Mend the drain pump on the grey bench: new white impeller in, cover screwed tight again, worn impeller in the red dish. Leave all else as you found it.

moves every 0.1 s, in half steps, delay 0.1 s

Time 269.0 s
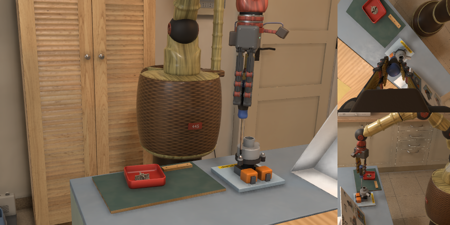C515 R550546482498600499511501599032e532432575

R499496498499382498500
R499496498499384498500
R500496500500384500500
R500496500500382500500
R502496499500382500500
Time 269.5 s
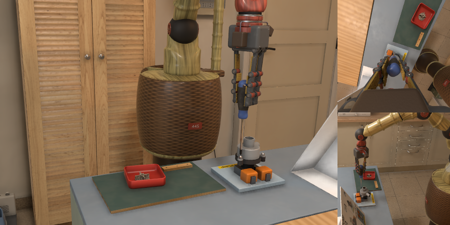C515 R551546481500600498416501554032e531431575

R503496500500384500500
R502496503500384500500
R502496503499382498500
R501496502499382498500
R500496503500382500500
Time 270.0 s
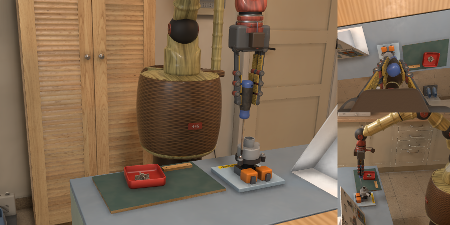C515 R552546481502600499414501449032e531432575

R501496504500382500500
R501498504500384500500
R501498504500384500500
R499498506499382498500
R499498506499386498500
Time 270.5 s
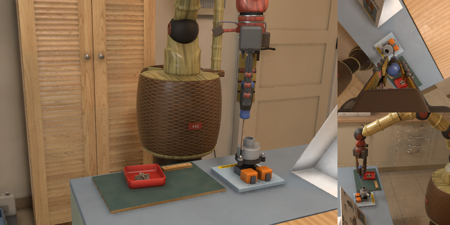C515 R552547481501600501507501400032e531432574

R499500506500408500500
R498502504500432500500
R498504504500462500500
R497506502500490500500
R498504501500512500500
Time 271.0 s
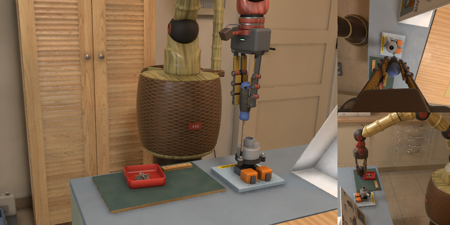C515 R552548482500600502557501418032e532433574

R498504501499528498500
R500504500499544498500
R500504500500560500500
R500504500500584500500
R499504498499604498500
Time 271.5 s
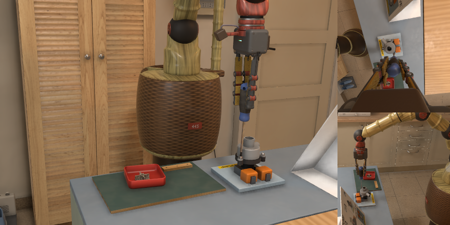C515 R552548482501600502512502401032e532434573

R497504500499614498500
R497504500500618500500
R497504500498618501500
R496504501498618501500
R496502501497618500500
